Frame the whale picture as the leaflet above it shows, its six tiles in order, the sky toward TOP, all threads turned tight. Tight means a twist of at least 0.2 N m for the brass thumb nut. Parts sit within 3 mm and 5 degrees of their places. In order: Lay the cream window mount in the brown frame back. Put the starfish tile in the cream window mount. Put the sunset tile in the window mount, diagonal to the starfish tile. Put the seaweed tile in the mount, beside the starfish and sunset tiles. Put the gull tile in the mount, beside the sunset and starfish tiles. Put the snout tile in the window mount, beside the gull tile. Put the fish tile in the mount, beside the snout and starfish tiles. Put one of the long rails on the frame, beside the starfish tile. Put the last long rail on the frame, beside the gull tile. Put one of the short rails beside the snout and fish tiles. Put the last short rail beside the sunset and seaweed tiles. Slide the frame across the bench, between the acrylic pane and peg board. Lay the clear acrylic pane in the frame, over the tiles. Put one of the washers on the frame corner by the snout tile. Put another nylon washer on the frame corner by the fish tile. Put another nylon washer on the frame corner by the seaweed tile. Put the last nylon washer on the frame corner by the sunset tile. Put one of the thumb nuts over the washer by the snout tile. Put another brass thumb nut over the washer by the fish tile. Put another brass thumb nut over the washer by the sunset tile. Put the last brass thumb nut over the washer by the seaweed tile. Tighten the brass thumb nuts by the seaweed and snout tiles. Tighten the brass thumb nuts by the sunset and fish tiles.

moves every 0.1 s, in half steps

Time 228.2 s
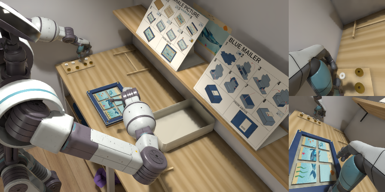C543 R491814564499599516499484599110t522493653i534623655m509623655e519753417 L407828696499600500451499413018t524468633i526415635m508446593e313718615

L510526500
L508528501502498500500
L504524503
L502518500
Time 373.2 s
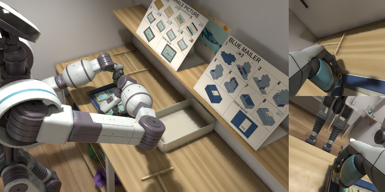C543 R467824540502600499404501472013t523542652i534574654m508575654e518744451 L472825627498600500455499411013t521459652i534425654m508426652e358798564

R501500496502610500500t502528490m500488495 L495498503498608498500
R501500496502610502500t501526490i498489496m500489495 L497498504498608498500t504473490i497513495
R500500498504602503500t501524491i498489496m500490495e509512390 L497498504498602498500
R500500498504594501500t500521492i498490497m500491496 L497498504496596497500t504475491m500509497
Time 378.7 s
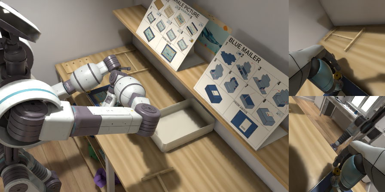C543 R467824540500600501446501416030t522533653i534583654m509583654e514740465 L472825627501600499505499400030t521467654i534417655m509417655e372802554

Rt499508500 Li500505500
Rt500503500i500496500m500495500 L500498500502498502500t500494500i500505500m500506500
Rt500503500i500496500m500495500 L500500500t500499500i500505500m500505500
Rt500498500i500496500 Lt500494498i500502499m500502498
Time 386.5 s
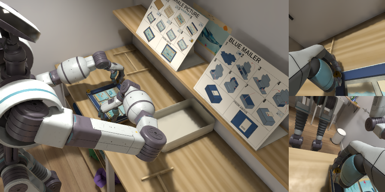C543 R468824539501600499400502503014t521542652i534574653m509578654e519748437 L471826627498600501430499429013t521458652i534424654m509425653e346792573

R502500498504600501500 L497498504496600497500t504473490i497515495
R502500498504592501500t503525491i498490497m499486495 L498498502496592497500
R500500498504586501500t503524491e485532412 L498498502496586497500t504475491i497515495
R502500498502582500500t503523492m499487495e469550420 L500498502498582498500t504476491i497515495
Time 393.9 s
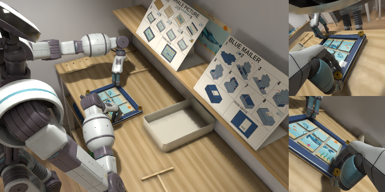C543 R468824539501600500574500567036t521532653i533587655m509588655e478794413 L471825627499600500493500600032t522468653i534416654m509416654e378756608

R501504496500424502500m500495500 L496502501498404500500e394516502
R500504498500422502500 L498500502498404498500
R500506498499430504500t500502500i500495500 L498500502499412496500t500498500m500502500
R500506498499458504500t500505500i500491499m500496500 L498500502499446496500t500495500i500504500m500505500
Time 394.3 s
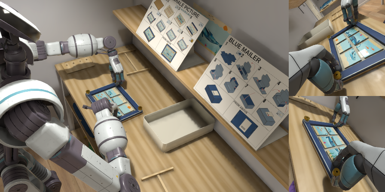C543 R469824539502600500536499593034t521533653i534588656m509584655e494782404 L470826627498600500438499578031t522467653i533416654m509416654e357759608

Rt500508500i500488499m500493500 Lt500491500i500507500m500508500
Rt500504500i500492499 Lt499495500i500510500m500505500
Rt500504500i500494500m500494500 Lt499496500i500504500m500505500
R500504498t500499500i500494500m500495500 Lt500499500i500499500m500500499
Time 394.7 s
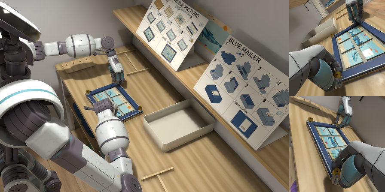C543 R468824539501600500530500596020t521538653i534578655m509578655e496780403 L470825627500600499432500573018t521461654i534422655m509424654e354759608

Rt501507498i499496499m500496498 L500502500t501486496i499505498m500505498
Rt502520494i498492497m500491496 Lt503474491i498512496m499510495
Rt503531488i498488495m499486493 Lt503476491
Rt503532487i498487495m499485493 Lt503478492m499510496
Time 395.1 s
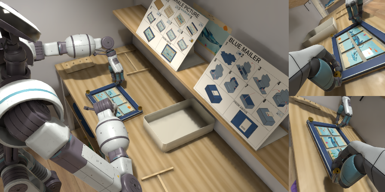C543 R468824539501600500530500596015t522540653i533575654m509576654e496780403 L470826628500600499432500573014t521458653i534422654m509425653e354759607

R500502500500506500500t503532487i498486495m499484493 L502500498500508500500
R500504500500532500500t503531488e470526511 L502500498502542500500t503476491i498514496m500511496
R500504502500560500500 L502500498502576500500t504472489i498515495m500512495
R499502504498574500500 L504502499500592502500t503469488i498517495m500512495
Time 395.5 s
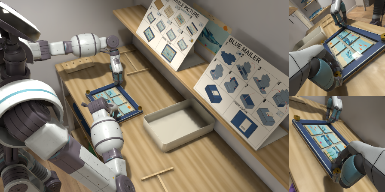C543 R468824539500600501556500583012t518542652i534573654m509576654e490785405 L470826628501600500463500593012t526458653i534423654m509428653e363759608

R500502502498576500500e424560554 L504502499500596502500i497516494
R502502502498578498500t509528490i498491497m499486494 L503500496502598502500t497470487m499509496
R502502500498572498500t512526491i498493497m499486494 L501500496502588502500t493471488m500506497
R502502500498544498500t514524492i498495498m499487495 L498500498502556502500t489474489i498516495m500503498
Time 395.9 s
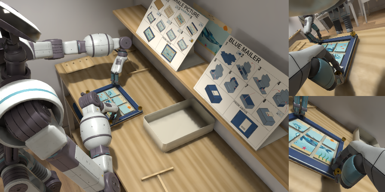C543 R468824539500600500589500546012t512542651i534570653m509577654e473797416 L471825627500600499525501597009t533456652i533420655m508432652e383755608

R502502498498518498500t517523493i498496499m499487495 Lt487476490i499516495m501501499
Rt517522493i498497499m499486495
Lt485477490i499516495m501501499
Rt517519495i498497499m499488496 Lt492485495i499511497
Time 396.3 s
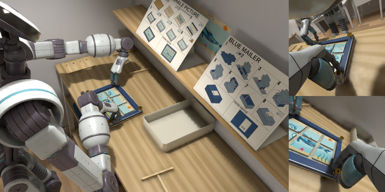C543 R468824539501600500590499543012t513542652i534571653m509578654e471798418 L471825627499600499528501596010t532456652i534420655m508432652e385754608

Rt518516496i498499499m499490496 Lt497495499i499503499m500501500
Rt517514496 Lt500501500i499500500m499500500
Rt514513497i499500500m499491497 Li499499500m500499500
Rt503513496i499499500m500488496 Lt499501500
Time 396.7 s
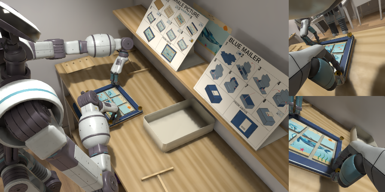C543 R468824540501600500590499543012t527543652i533572653m508578655e471798418 L471825627499600499529501596013t534458653i533418655m508431652e385754608

Rt501520493i499495498m500485494 Lt499501500i500499500m500498500
Rt501521493 Lt499503500i500497500m500495500
Rt500521493i499494498m499484494 Lt494509500i500493500m500487501
Lt490510500i501492500m501484502
Ri499495499 Lt491507500m502484502
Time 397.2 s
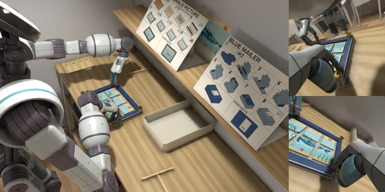C543 R468824540501600500590499543011t526543653i533571653m509578655e471798418 L471825627499600499529501596024t530463653i533414655m508423652e385754608

Rt499519493i499496498m499486494 L500500500500490500500t494503501i501496500m501494502
Rt499518494i499497499m499487495 L498500500500450500500m501500501
Rt498516494i499498499 L496500499500408500500t498500501i500501500m500503501e410518505
Rt498516495i499499500m500488496 L494502501500388500500i500503500m500503500
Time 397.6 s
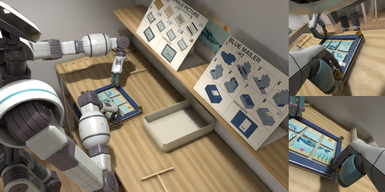C543 R468824540501600500590499543011t526543653i533571653m508578655e471798418 L470825627498600500495500600036t523468654i534409655m509415655e376756608

Rm500488495 L495502503500396498500t499497500i500502500
Rt498515495 L498500502498436498500t499494499i500504500m500505500
L500500500499476496500i500507500m500508500
Rt497513495i500498499m500488495 Lt500495500i500510500m500505500
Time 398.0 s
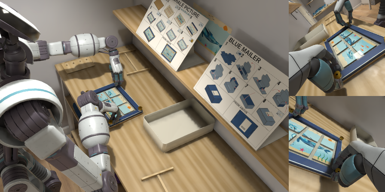C543 R468824540501600500590499543012t525543653i533572654m509578655e471798418 L469825627498600499449500586029t521465653i534413655m509418655e361759608

Lt500496500i500511500m500506500
Rt496514496m500487495 Li500505500m500504500
Rt496517494i499498499m499486494 Lt500496500i499500500
Rt496520493i499497499m499484494 L500502500t501491497i499506498m500504498
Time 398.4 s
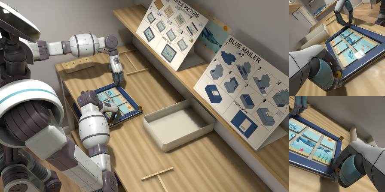C543 R468824540501600500591499543012t525542653i533571653m509578654e471798418 L470825627500600500448500586017t521460654i534420655m509425655e360759608

Lt502479493i498512496m499509495
Rt496519493 Li498513496m499510495
Rm499485494 L500502500500510502500m499508496
L500502498502550500500t503478492i498515495m500509496
Rt496518494i500498500m499486495 L502502498502592500500
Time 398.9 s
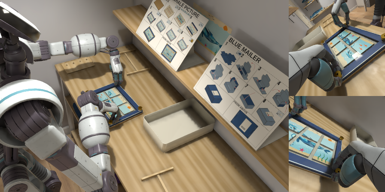C543 R468824540501600500591499542012t524543652i533571653m509578655e471798418 L470825627500600500461500592013t523458653i534420655m508428653e365759608

L502502498502612500500t501474490i498518494m500509496
L502502498502604502500t499471488i497518494m499509496
Rt495517494i500499499 L500500498502566502500t496470488i497519494
Rt494516495i500501500m500488495 Lt493471488i497519495m500505498
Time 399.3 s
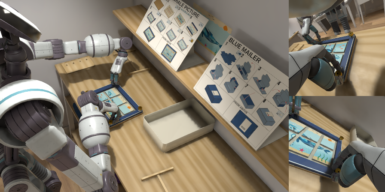C543 R468824539501600500591499542012t524542653i534570653m509578655e471799418 L470825627500600499527501596010t529457652i534420655m508434651e384755608

Rt494514495 Lt492472488i497519494m500502498
Ri500501500 L498502502t499476490i497518494m500500499
Rt494513495 Lt500481493i498516495m500499500
Rm499488495 Lt501491497i499508498
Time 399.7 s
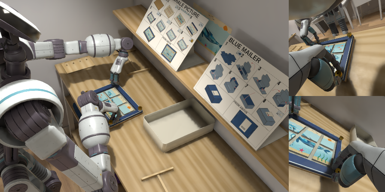C543 R468824539501600500591499542013t523542653i534572653m509578655e471799418 L470825627499600499529501596009t520455652i534419655m508433651e385755608

Lt501500500i500501500m500501500
Rt494518494i499498500m499485494 Lt500501500i499500500m500501500
Rt495520493i499497499m499484493 Lt500501500i500499500m500499500
Rt495521493
Rt495520493 Lt500501500i500499500m500498500
Lt500506500i500495500m500492501
Lt500511500i500493499m501483502
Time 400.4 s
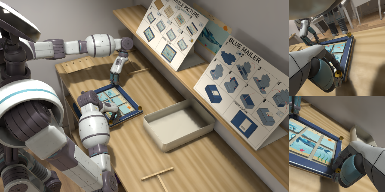C543 R468824540501600500591499542012t523542653i533571653m509578654e471799418 L470825627500600499529501596017t521460652i534415655m508430651e385755608

Rt494518493i500499500m500485494 Lt500509501i499494499m501480503
Lm502482502
Lm501495501
Lm500502500
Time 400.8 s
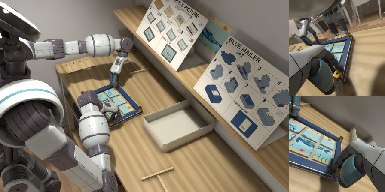C543 R468824539501600500591499542012t523542653i533571653m509578655e471799418 L470825627500600499529501596036t521468653i533411654m509411654e384755608

Rt493517494i500499500m499486494 L498500498500470500500i500500501m500505500e473502503
L494500497500426500500i500501500m500504500
Ri500501500 L492500501500396500500
Rt493517494m499487495 L492502501500386500500t501501500m500499501
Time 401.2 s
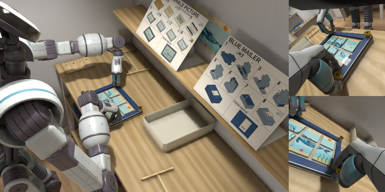C543 R468824539501600500591499542013t522542653i534572654m509578655e471798418 L469825627498600500475499597033t521468653i533412654m509416654e372757608

Rt493516495 L496500501498414498500t501497500i500503500m500502500
L500500502499458496500t500494500i500506500m500506500
Rt495517494i500499500m499486494 Lt500490500i500510500m500510500
R502504498 Lt500497500i500511500m500505500
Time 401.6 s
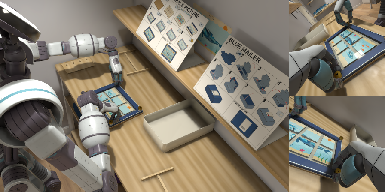C543 R468824539501600500591499542013t521542653i534572654m509578655e471798418 L469825627499600500448500585020t521461653i533419654m509423654e360759608

Rt495515494 Lt500497500i500509500m500505500
Rt495515495i500501501 Lt500501500i500499500m500501500
Rt495514495i500501500m500487495 Lt501487497i499505498m499506498
Rt495515495m500486494 Lt503475492i498511496m499511495
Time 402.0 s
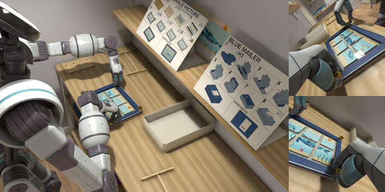C543 R468824539501600500591499542014t521542653i534572654m509578655e471798418 L469825627500600500448500586016t521459653i533421655m509425654e360759608

Rm499487495 Lt503473490i498514495m499512494
Lt503480493i499512496m499509496
Rt495517494i500499500m499485494 L500502498500530500500t503480493i498513496m499510496
Rt497517494i498493498 L500502498500574500500t503477491i498515495m499511495
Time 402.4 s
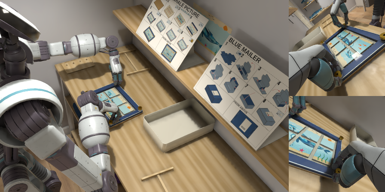C543 R468824539501600500591499542013t520542653i534572654m509578655e471798418 L469826627500600499462501592013t523458653i534421654m508428653e362759608

Rt497518494 L503502496502604500500t502473490i497517495m500512495e610474509
Ri499495498m499486494 L505502497502614502500t501470488i498518494m500512495
L503500496502586502500t498470488m500509496
Rt496517494i500498499 L498500498502542502500t493471488i498519494
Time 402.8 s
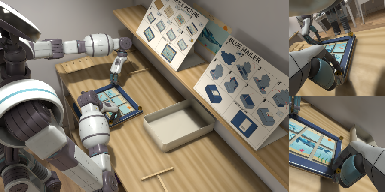C543 R468824539501600500591499542012t520541653i533569653m508578654e471798418 L470825627500600499527501596009t531457653i534420655m508434652e382754608

Lt490472488i498516495m500503498
Lt489475490i498516495m501502499
Rt497518494m500485494 Lt488478491i498515496m501500500
Rt497515495m500487495 Lt491482493i498513496
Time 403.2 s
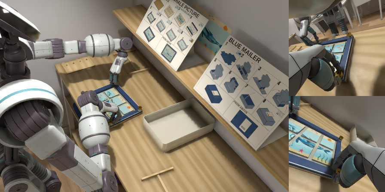C543 R468824539501600500591499542012t520541653i533569653m509578654e471798418 L470825627500600499528501596008t520455652i535419655m509433652e383754608

Rt499506498i500499500m500495498 Lt505494499i499506499m499500500
Rt499500500i500501500m499500500 Lt509501501i500501500
Rt500499500m500501500 Lt509502501i499500500m499500500
Ri500501500m500501500 Lt508501500m500499500
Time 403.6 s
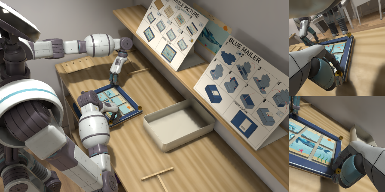C543 R468824539501600500591499542015t521540653i533570653m508579654e471798418 L469825626500600499529501596013t527458653i534417655m508433652e383754608

Rt500499500i500502500m500501500 Lt504501500i500500499m500498500
Rt499498500i500503500m500503500 Lt503502499i500498499m500496500
Rt500493500i500509501m500507501 Lt500507500i500494500m500489501
Rt500489499i500515501m500511500 L500502500t495512500i500490500m501481502
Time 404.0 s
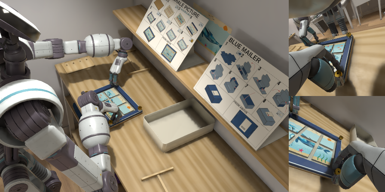C543 R468824539501600500591499542023t520535653i533576653m508582654e471798418 L469825627500600500529500596022t530462653i534414655m508426652e383754608

Rt501492500m501512501 Lt493510501i499490500m502479502
Rt501496500i500511501m501510500 Lt494506500m501488501
Ri500508501 Lt496501500i499496499m501498501
Ri500506501
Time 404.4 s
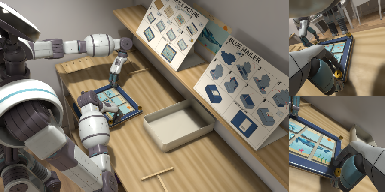C543 R468824539501600500591499542041t521529653i533588654m509593654e471798418 L469825627500600500529500596041t523470653i533406654m509412654e383754608

R500496500m500499500 L500496500t498500500i500500499
R500488500m500495500e509496506 L500490500i501504501
R500472502i500499501m500494501e512494512 L500480500i501505501m500501500e496484511
R500458502i500496500m500495500e511494516 L500472500i500506501e493472519
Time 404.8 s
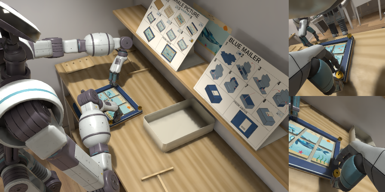C543 R468820539501600500591499542040t521529653i533591655m509589655e472798419 L469823626500600500529500596039t521470653i534409655m509413654e383753609

R500454500i500495500m500497500 L500468502e493472517
R500462500 L498474500i500504500
R500476500 L498484500
hold
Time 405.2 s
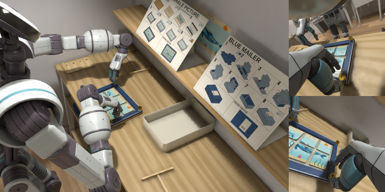C543 R468813539501600500591499542037t521529653i533586655m509587654e474797422 L469818627500600500529500596036t521470653i534414655m509414654e381749612

hold
hold
R501536494t500499500i500498500 L496524499t500499500i500501500m500501500
R504566490t500503500i500497500m500497500 L492546499t500498500
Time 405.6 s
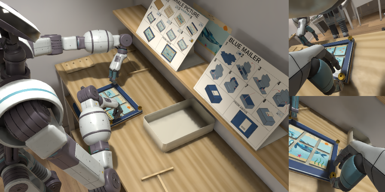C543 R468815539501600500591499542037t521529653i533586655m509587654e473797421 L469819627500600500529500596036t521470653i534414655m509414654e381749611

R502562490t501506499i500496499m500497499e493508470 L492544497t501489498i499506499m499505499
R502528498t500500501i500498500m500499500 L500520500t500498500i500503500m500503500
R500510500t500501500i500496500m500497500 L502508500t500496500i500506500m500505500
Rt500503501m500494501 Lt499496501i500507501m500507501
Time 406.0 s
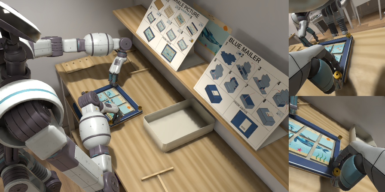C543 R469824538501600500591499542031t521531653i533582655m509583654e472798417 L468825626500600500529500596026t522465653i534419655m509419654e382752610

Rt500509500i500495500m500491500 Lt500492500i500505500m500505500
Rt500506500i500495500m500495500 Lt500496500i500501500m500505500
Rt500505500i500495500m500495500 Lt500500499i500502499m500501500
Rt500501499i500499499m500498499 Lt501488496i499510497m500506497
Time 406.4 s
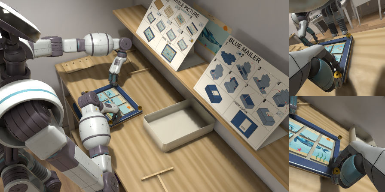C543 R469824538501600500591499542019t522538653i533577655m509577655e472798417 L468825626500600500529501596018t521461653i534421655m509424655e382752610

Rt501513496i499494498m499493497 Lt502476492i498516496m499511495
Rt502525491i498489496m499488494 Lt504468488i497520494m499515493
Rt503531488i498485495m499485493 Lm499513494
Rt502527490i498487495m499487494 L500502500500508500500i497519493m499513494
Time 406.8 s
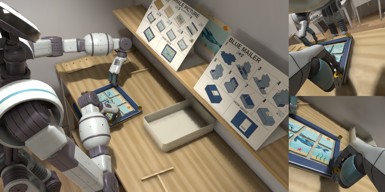C543 R469824538501600500591499542014t522541652i533576654m508575653e472798417 L468825626499600499529501596013t521458653i534424655m509426653e382752610

Rt502528489i498485495m499487494 L500502500502546500500
Rt502529489 L500502498502588498500t504471489i497517494m499511495
Rm500487495 L500502498502610500500t503473490i496515495m500510496
L500502498502608502500t499475491i496515495m500507497e535470506
